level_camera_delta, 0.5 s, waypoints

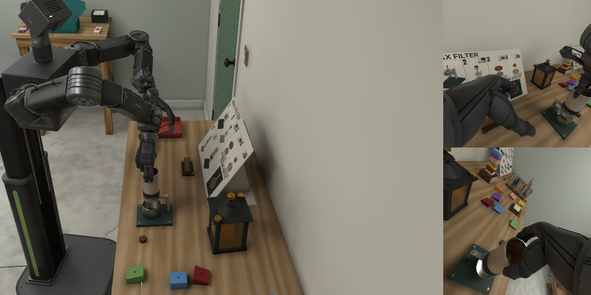R -185 897 1141, 0 100 0, -2 0 -100, 49, tips 11 8 105, 20 69 106, 5 70 106, -9 35 47, -18 35 43. L -184 844 1394, -6 70 -71, -100 0 8, 72, tips 13 3 105, 18 -81 106, 3 -82 106, -11 -82 102, -24 -82 89. Base. Camera 1096, 4 56 83, 100 -7 0

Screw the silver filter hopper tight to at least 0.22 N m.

R500500500500484500502t500499500i500501500m500501500r500500500l500500500 L500499500500500500501t500500500i500500500m500500500r500500500l500500500 B500500500
